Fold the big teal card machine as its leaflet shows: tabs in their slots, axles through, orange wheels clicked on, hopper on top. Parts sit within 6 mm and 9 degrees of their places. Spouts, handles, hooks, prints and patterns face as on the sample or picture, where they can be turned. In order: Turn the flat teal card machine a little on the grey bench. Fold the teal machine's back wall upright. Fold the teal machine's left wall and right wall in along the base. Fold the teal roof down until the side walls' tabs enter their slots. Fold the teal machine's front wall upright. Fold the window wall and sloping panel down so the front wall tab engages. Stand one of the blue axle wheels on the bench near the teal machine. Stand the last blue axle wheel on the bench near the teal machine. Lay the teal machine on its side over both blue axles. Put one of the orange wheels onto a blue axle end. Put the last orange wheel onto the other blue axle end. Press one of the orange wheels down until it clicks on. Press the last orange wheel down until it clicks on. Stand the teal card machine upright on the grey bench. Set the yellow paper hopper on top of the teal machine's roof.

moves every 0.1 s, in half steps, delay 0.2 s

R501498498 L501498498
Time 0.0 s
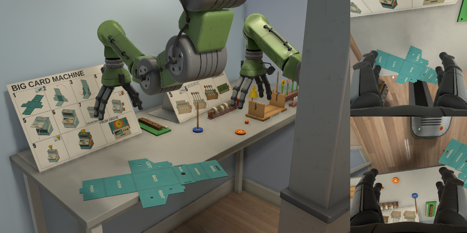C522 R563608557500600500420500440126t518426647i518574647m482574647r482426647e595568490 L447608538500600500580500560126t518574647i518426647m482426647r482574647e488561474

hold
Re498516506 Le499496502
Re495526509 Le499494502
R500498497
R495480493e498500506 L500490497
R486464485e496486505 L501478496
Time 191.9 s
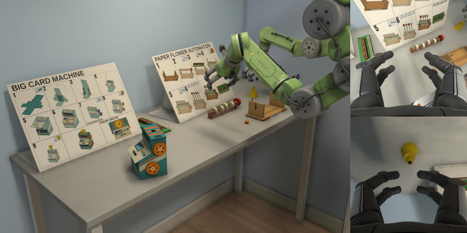C522 R594635716476594524429500430032t518476630i518524630m482525631r482476631e645577632 L539605605477571566594500533065t518541646i518460646m482460646r482540646e599595511

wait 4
R500496497
hold
hold
hold
R500516494
R499532489
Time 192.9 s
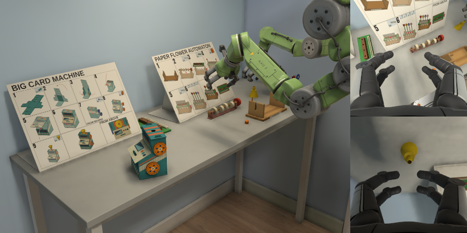C522 R594635716476594524429500430032t518476630i518524630m482525631r482476631e645577632 L539605605477571566594500533065t518541646i518460646m482460646r482540646e599595511

R501538490501500498500
R501532496
R501530498
R501528498
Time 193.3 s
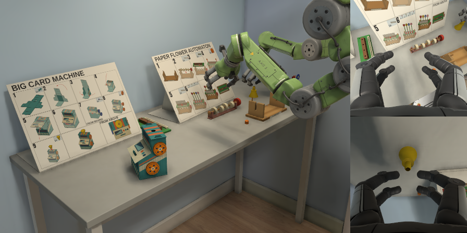C522 R594642715476594524429500430032t518476630i518524630m482525631r482476631e645579631 L539605605477571566594500533065t518541646i518460646m482460646r482540646e599595511

R501514498
hold
R501498496
hold
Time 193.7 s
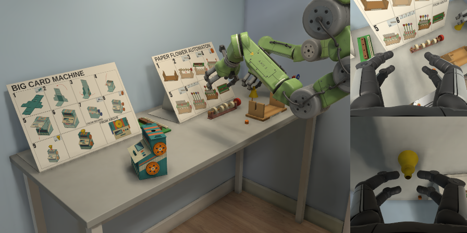C522 R594646715477594525429500430032t518476630i518524630m482525631r482476631e645580631 L539605605477571566594500533065t518541646i518460646m482460646r482540646e599595511

Rt500502500i500498500m500497500r500503500
Rt500505500i500495500m500495500r500505500
Rm500495500r500505500
Ri500495500m500495500r500505500
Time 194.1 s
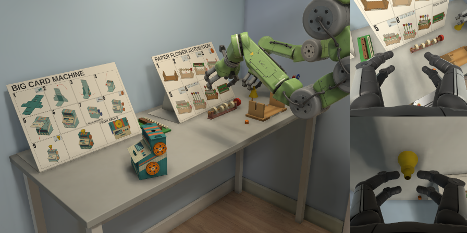C522 R594646714477594525428500430029t518478630i518522630m482522631r482478631e645580631 L539605605477571566594500533065t518541646i518460646m482460646r482540646e599595511

Rt500502500i500495500m500495500r500505500
Rt500502500i500495500m500495500r500505500
Rt500503500i500495500m500495500r500505500
Rt500504500i500495500m500495500r500505500
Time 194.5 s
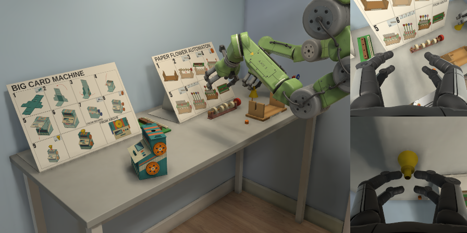C522 R594646714477594525428500430018t518482631i518516630m482516631r482485631e645580631 L539605605477571566594500533065t518541646i518460646m482460646r482540646e599595511

Rt500504500i500495500m500495500r500505500
Rt500504500i500495500m500495500r500505500
Rt500499500i500501500m500494500r500505500
Ri500501500m500494500r500505500
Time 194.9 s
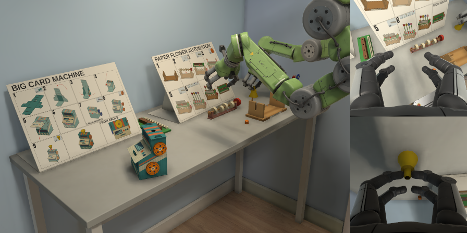C522 R594646714477594525428500430011t518485631i518512631m482511631r482490631e645580631 L539605605477571566594500533065t518541646i518460646m482460646r482540646e599595511

Rt500501499i500499499m500497499r500503499
Rt500504499i500495498m500498498r500503498
Rt500505498i500493497m500497497r500504497
hold
R501496498i500494498
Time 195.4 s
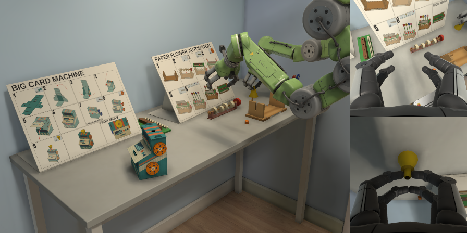C522 R594646714477594525428500430010t518486631i518511630m482507630r482494630e645580631 L539605605477571566594500533065t518541646i518460646m482460646r482540646e599595511

R501486498
R501474498
R500462497
R501458496
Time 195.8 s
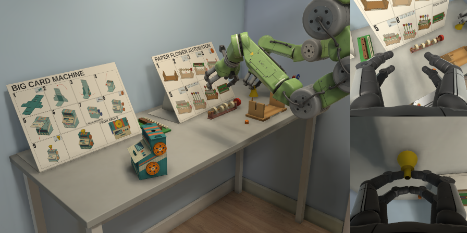C522 R594644715476594525428500430009t518486630i518511631m482507630r482494630e645580631 L539605605477571566594500533065t518541646i518460646m482460646r482540646e599595511

R501470496
hold
hold
R500498500
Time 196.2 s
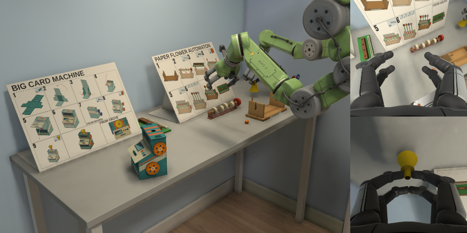C522 R594638714477594525428501430009t518486630i518511631m482507630r482494630e645579631 L539605605477571566594500533065t518541646i518460646m482460646r482540646e599595511

hold
hold
hold
R493478481495502503500 L502492507504502498500t500495500i500505500m500505500r500495500
R480458462488504508500 L503486515507506498500
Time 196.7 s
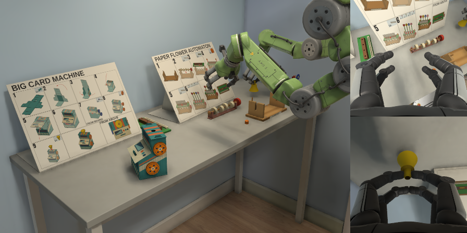C522 R594638715477594525429500430009t518486630i518511631m482507630r482494630e645578631 L539605605477571566594500533065t518541646i518460646m482460646r482540646e599595511

R467452440480508514500 L503484524511508496500t500495500i500505500m500505500
R459460422471510518500 L504486532515510492500t500496500i500505500m500505500r500495500
R451464413466510518500 L503488539518514492500t500500501i500501500m500501500r500499500
R448468410464510517500 L502486544521514491500t500496500i500506500m500506500r500494500
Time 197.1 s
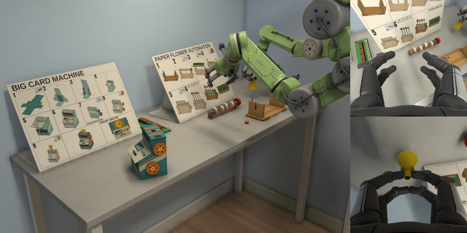C522 R587630703469594514426485435009t518486630i518511631m482507630r482494630e645577628 L540603610483567572596494528055t518535646i518465646m482465646r482535646e597595514

R449472409464510517500 L496484541521514491500t500498500i500502500m500502500r500498500
R451474407463510515500e494496482 L487482531521516491500t500497500i500504500m500504500r500496500
R451474407461510514500e492498485 L477480502523516491500t500492499i500511498m500511498r500490498
R451474407463508513500 L471484472522514490500t500499500i500499500m500499500r500500501
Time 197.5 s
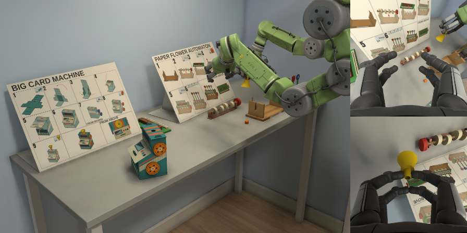C522 R577625686459591496424463446009t518486630i518511631m482507630r482494630e644576623 L540600619494558581598486517049t518533646i518468646m482468646r482532646e592595518

R451472407463508513500 L471488457521514491500i500497500m500497500
R451472407461508511500 L477492451521516491500r500505501
R451472407460508510500 L479494450521516491500
R449472409461508508500 L478492452521514491500
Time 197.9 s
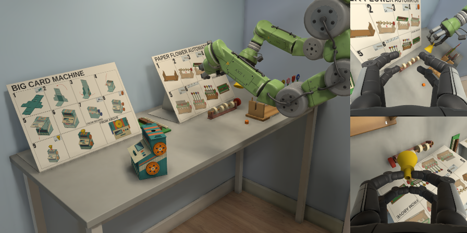C522 R566619667450583476425444463009t518486630i518511631m482507630r482494630e642575619 L534597614508545589597477503045t518531646i518469646m482469646r482530647e588596516

R449472409459506507500 L481494452521514491500
R449470409459504507500 L482496450521516491500
R452470408459504504500 L482496450521516491500
R452470411459504504500 L482496450521516491500
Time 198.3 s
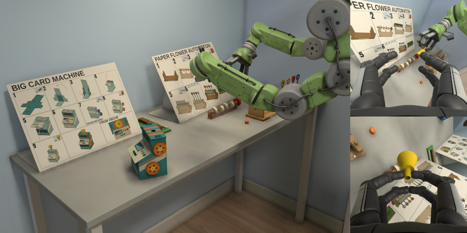C522 R555613648444571457428433485009t518486630i518511631m482507630r482494630e640574615 L530595604520530593595472489048t518531646i518468646m482468646r482532647e585596514

R451470410459504504500 L484496452521516491500
R451472410461502503500 L485496453519516490500
R452470411461500503500 L487496454519514490500
R451468413461500503500 L487496457518512492500
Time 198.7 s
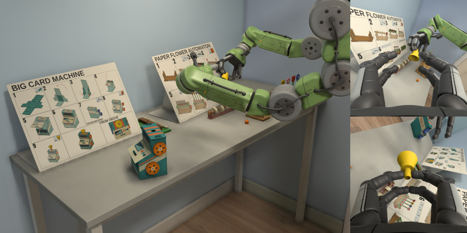C522 R544606628440554441429430507009t518486630i518511631m482507630r482494630e636573611 L526594593532514594591468473048t518531646i518468646m482468646r482532647e578596513

R454472413460498500500 L492496464512510495500
R457474418463498500500 L497496473508508497500
R466476436473498501500e478514486 L502496489e490496499
R477484453482498500500e488512495 L507498501e499504502
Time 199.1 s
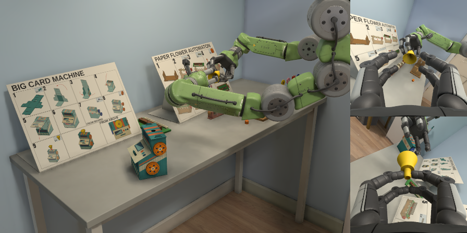C522 R533600609441535427429434526009t518486630i518511631m482507630r482494630e631573607 L523593585540501592587467462048t518531646i518468646m482468646r482532647e573595512

R490488475e491506495 L509496505e500504503
R499494492496500502500
hold
hold
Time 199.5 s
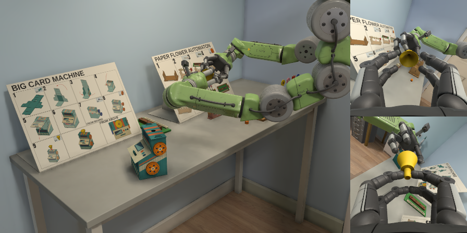C522 R528597601441526423429438533009t518486630i518511631m482507630r482494630e629575606 L524593584541500591586467461048t518531646i518468646m482468646r482532647e574595512

hold
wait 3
R504498501 L504498501
R506498502
L504498501
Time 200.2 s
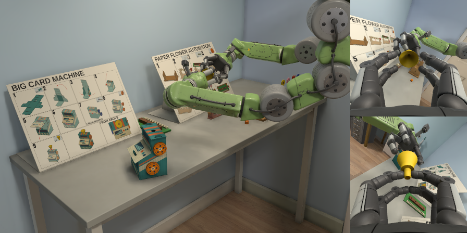C522 R528597601441526423429438533009t518486630i518511631m482507630r482494630e629575606 L524593584541500591586467461048t518531646i518468646m482468646r482532647e574595512

hold
hold
hold
L511500515
L519502527503500500500
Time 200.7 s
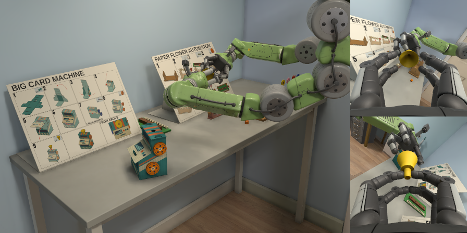C522 R528597601441526423429438533009t518486630i518511631m482507630r482494630e629575606 L524593585541500591586467461048t518531646i518468646m482468646r482532647e574595512

L521500534
L518498534
L518498531
L516498527
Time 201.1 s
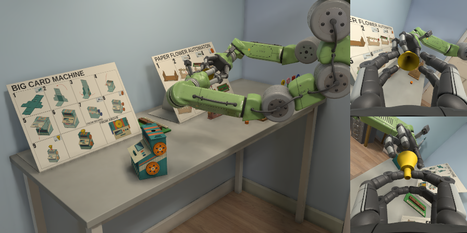C522 R528597601441526423429438533009t518486630i518511631m482507630r482494630e629575606 L527593591541499591586467461048t518531646i518468646m482468646r482532647e576596513

L510498516
hold
hold
hold
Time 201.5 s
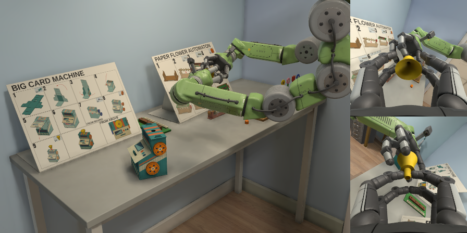C522 R528597601441526423429438533009t518486630i518511631m482507630r482494630e629575606 L529593595541499591586467461048t518531646i518468646m482468646r482532647e577597514

hold
Lt500498500i500502500m500502500r500497500
Lt500496500i500504500m500504500r500495500
Lt500496500
Lt500496500i500504500m500504500r500495500
Lt500496500i500504500m500504500r500495500
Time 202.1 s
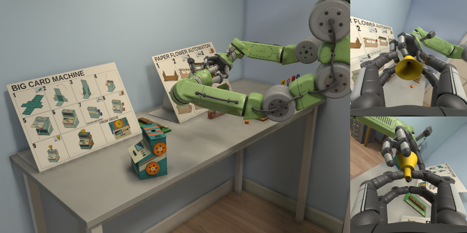C522 R528597601441526423429438533009t518486630i518511631m482507630r482494630e629575606 L529593595541499591586467461042t518528646i518471646m482471646r482528647e577597514

Lt500496500i500504500m500504500r500495500
Lt500496500i500504500m500504500r500495500
Lt500496500i500504500m500504500r500495500
Lt500496500i500504500m500504500r500495500
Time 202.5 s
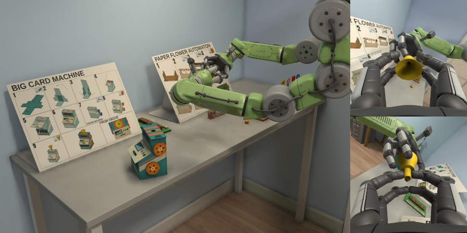C522 R528597601441526423429438533009t518486630i518511631m482507630r482494630e629575606 L529593595541499591586467461033t518523646i518475646m482475646r482523646e577597514

Rt500503499i500494496 Lt500496500i500504500m500504500r500495500
Lt500496500i500504500m500504500r500495500
Lt500496500i500504500m500504500r500495500
Lt500496500i500504500m500504500r500495500
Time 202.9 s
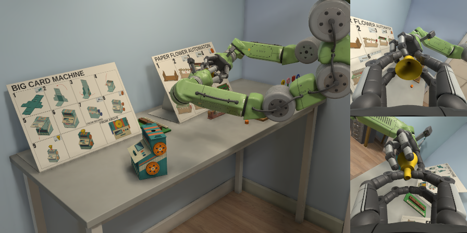C522 R528597601441526423429438533009t518486631i518511630m482507630r482494630e629575606 L529593595541499591586467461023t518518646i518479646m482480646r482517647e577597514

Lt500496500i500504500m500504500r500495500
Lt500496500i500504500m500504500r500495500
Lt500496500i500504500m500504500r500495500
Lt500496500i500504500m500504500r500495500
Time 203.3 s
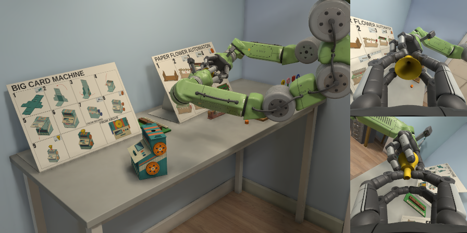C522 R528597601441526423429438533009t518485631i518511630m482507630r482494630e629575606 L529593595541499591586467461014t518514646i518484646m482484646r482511647e577597514

Lt500496501i500504501m500504501r500495500
Lt500496501i500504501m500504501r500500499
Lt500495500i500505500m500505500r500501499
Lt500498499i500502499m500502499r500498499
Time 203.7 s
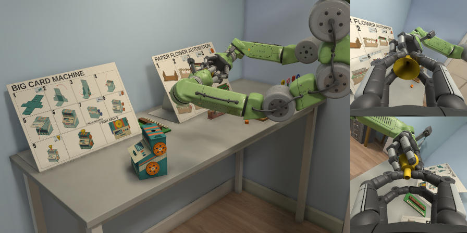C522 R528597601441526423429438533009t518485631i518511630m482507630r482494630e629575606 L529593595541499591586467461006t518509647i518488647m482488647r482508647e577597514

Lt500496497i500506497m500506497r500491497
Lt500496498m500505498
Lm500505498r500493498
hold
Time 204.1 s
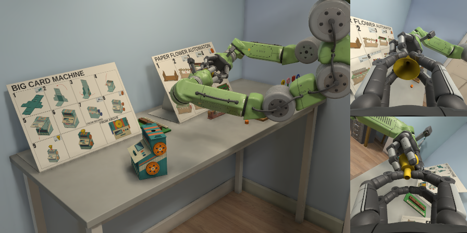C522 R528597601441526423429438534009t518485631i518511630m482507630r482494630e629575606 L529593595541499591586467461002t518508646i518490646m482490646r482506646e577597514

hold
Ri500496499r500502499
Rt500501500i500499500m500499500r500501500
Rt500499500i500501500m500501500r500499500
Rt500498500m500502500 Lt500496498i500505498m500505498r500494498
Rt500498500i500502500m500502500r500498500
Rt500497500i500502500m500503500r500497500
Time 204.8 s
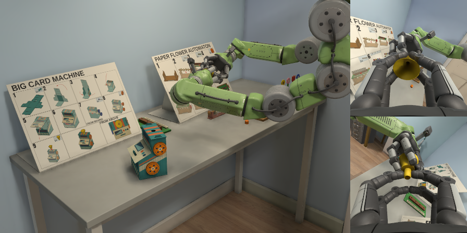C522 R528597601441526423429438533012t518485631i518512631m482507630r482493630e629575606 L529593595541499591586467461002t518507647i518490646m482490646r482506646e577597514

Rt500495500i500506500m500507500r500492500 Li500505498m500505498
Ri500507499m500511500r500489500
Rt500498499r500490500 Li500505498m500506498
Ri500503500
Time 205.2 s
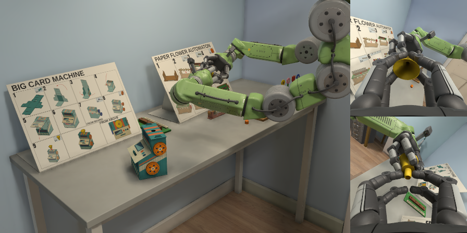C522 R528597601441526423429438533019t518480631i518516631m482512630r482488630e629575606 L529593595541499591586467461000t519506646i518490646m482490646r482505646e577597514

Lt500497499i500505498r500494497
hold
R504498501
R506498505
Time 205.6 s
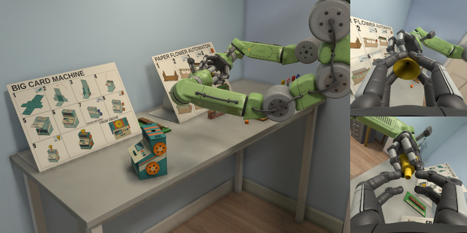C522 R528597601441526423429438533025t518479630i518520630m482520630r482480630e629575606 L529593595541499591586467461000t519506646i518491646m482491646r482505646e577597514

R508498512 L501498496
R516498527 L494498479496498502500
R521500542 L483498462490498505500
R528500553 L468500443477498514500
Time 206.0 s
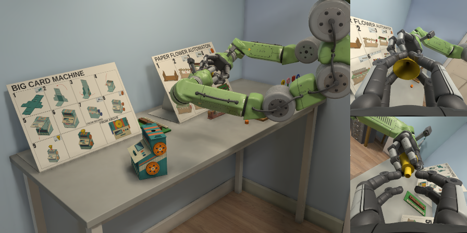C522 R529597604441526423429438533025t518479630i518520631m482520630r482480630e629575607 L528593593541500591586467461000t519506646i518491646m482491646r482505646e577597514

R530496560 L454502428461498524500
R526498552 L446504419451496529500
R520498535 L442504418448496529500
R511498518 L440504416448498529500
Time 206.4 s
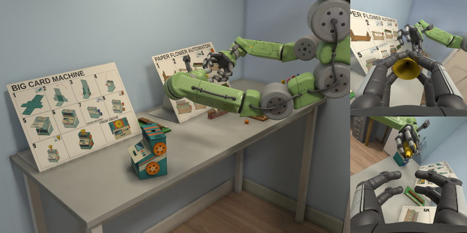C522 R534597615441525423429438534025t518479630i518520631m482520630r482480630e630572614 L520594581538523590591471469000t519506646i518491646m482491646r482505646e571591511

L440506416448498529500
R503498500 L441506415447498531500
Re500514500 L443504416445500529500e472434499
Re499516502 L443502419445500529500e476432503
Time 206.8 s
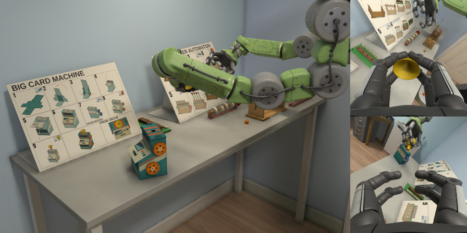C522 R536597618441526423429438534025t518479630i518520631m482520630r482480630e630572615 L507597563527561575596482480000t519506646i518491646m482491646r482505646e563581509

L443498419445500529500
L443498419444502528500
L443498419445502527500
L443498422447502525500
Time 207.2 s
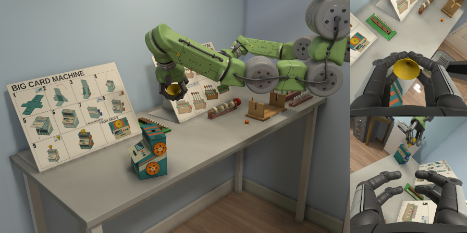C522 R536597618441526423429438533025t518479630i518520631m482520630r482480630e630574615 L493599545511588546599496484000t519506646i518491646m482491646r482505646e558570510

L448502429449500525500
L461512448459500520500
L476520466473502513500
L490514484486502507500
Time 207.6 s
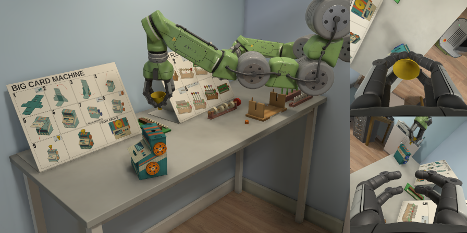C522 R536597618441526423429438533025t518479630i518520631m482520630r482480630e630574615 L480600528494599511598507483000t519506646i518491646m482491646r482505646e553572512

hold
L503498503499500502500
hold
hold
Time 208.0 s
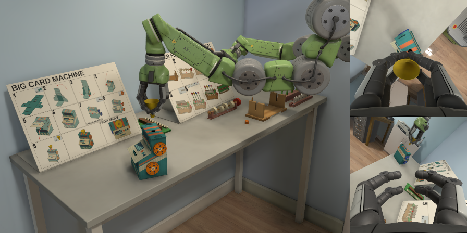C522 R536597618441526423429438533025t518479630i518520631m482520630r482480630e630574615 L478603525491600503598510482000t519506646i518491646m482491646r482505646e552575513

hold
hold
L504520498497500500500
L503544497493500499500e505526504
L501552498493500499500e507528504
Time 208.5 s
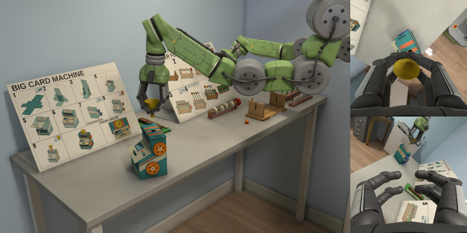C522 R536597618441526423429438533025t518479630i518520631m482520630r482480630e630574615 L478603525490599502598510482000t519506646i518491646m482491646r482505646e552576513

Re497500503 L503544500e507524504
L504526498499500502500
hold
L503498500
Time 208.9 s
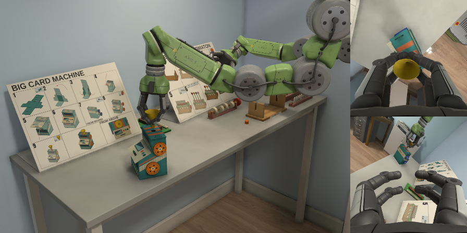C522 R536597619441526423429438533025t518479630i518520631m482520630r482480630e630574615 L478613525491600498598508481000t519506646i518491646m482491646r482505646e554581514

hold
hold
hold
hold
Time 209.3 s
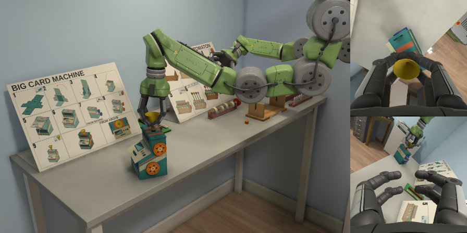C522 R536597618441526423429438533025t518479630i518520631m482520630r482480630e630574615 L477614524490600498598509481000t519506646i518491646m482491646r482505646e554581514

L503498500497500500500
hold
L503502500e503496503
L503506500e504498501
L503510500e497500503
